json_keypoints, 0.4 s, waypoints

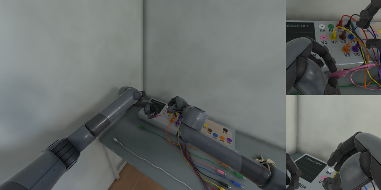R 621 -135 209, 42 37 -83, 89 -34 30, 23, tips 17 27 124, 25 66 124, 6 66 125, -13 40 66. L 607 -51 146, -51 -48 -71, -85 41 33, 0, tips 17 -34 107, 25 -57 109, 6 -45 64, -14 -43 56. Base. Camera 137 2 667, 80 2 -61, 3 -100 0
{"right": {"points": [571.3, -179.8, 308.9, 602.1, -128.1, 202.9, 640.2, -142.6, 215.5], "thumb": [17.2, 27.2, 123.8], "index": [25.3, 66.2, 124.3], "middle": [5.6, 66.4, 124.9], "ring": [-13.1, 39.9, 66.4]}, "left": {"points": [668.2, 7.0, 231.9, 598.7, -46.6, 149.5, 615.9, -54.9, 142.9], "thumb": [17.0, -34.0, 107.3], "index": [24.8, -56.8, 109.3], "middle": [5.6, -44.8, 63.8], "ring": [-13.5, -42.6, 56.3]}, "base": [0.0, 0.0, 0.000]}

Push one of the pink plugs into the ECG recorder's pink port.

{"right": {"points": [513.8, -170.7, 298.9, 555.1, -99.9, 208.7, 591.9, -115.7, 223.2], "thumb": [17.3, 28.0, 123.0], "index": [25.5, 66.3, 124.3], "ring": [-13.1, 39.9, 66.5]}, "left": {"points": [664.6, -2.3, 234.8, 594.8, -56.2, 152.7, 612.2, -64.7, 146.0], "thumb": [19.2, -42.2, 103.4], "index": [23.8, -48.3, 104.4], "middle": [5.6, -45.0, 64.3], "ring": [-13.5, -42.6, 56.2]}}
